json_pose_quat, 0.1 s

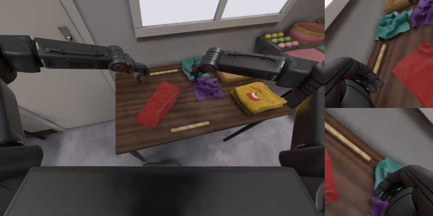R 595 -173 904, 0 0 -100, 100 8 0, 40, tips 13 14 105, 18 66 105, 4 67 105, -10 68 102, -23 69 92. L 567 102 922, 3 -3 -100, -83 55 -4, 43, tips 13 -12 105, 17 -67 105, 3 -68 106, -10 -68 102, -23 -70 92. Base. Head 0 58. Camera 123 0 1337, 53 0 -85, 0 -100 0
{"right": {"position": [0.595, -0.173, 0.904], "rotation": [0.000, 0.679, 0.734, -0.002], "gripper": 0.040, "thumb": [0.013, 0.014, 0.105], "index": [0.018, 0.066, 0.105], "middle": [0.004, 0.067, 0.105], "ring": [-0.010, 0.068, 0.102], "little": [-0.023, 0.069, 0.092]}, "left": {"position": [0.567, 0.102, 0.922], "rotation": [0.007, -0.474, 0.880, -0.020], "gripper": 0.043, "thumb": [0.013, -0.012, 0.105], "index": [0.017, -0.067, 0.105], "middle": [0.003, -0.068, 0.106], "ring": [-0.010, -0.068, 0.102], "little": [-0.023, -0.070, 0.092]}, "base": [0.000, 0.000, 0.000], "head": [0.002, 1.011]}

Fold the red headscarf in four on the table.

{"right": {"position": [0.605, -0.144, 0.891], "rotation": [0.000, 0.685, 0.729, -0.003], "gripper": 0.043, "thumb": [0.012, 0.011, 0.105], "index": [0.018, 0.067, 0.105], "little": [-0.023, 0.070, 0.092]}, "left": {"position": [0.599, 0.073, 0.908], "rotation": [0.010, -0.449, 0.893, -0.017], "gripper": 0.044, "thumb": [0.013, -0.011, 0.105], "middle": [0.003, -0.067, 0.105], "little": [-0.023, -0.071, 0.092]}, "base": [0.000, 0.000, -0.001], "head": [0.003, 1.010]}
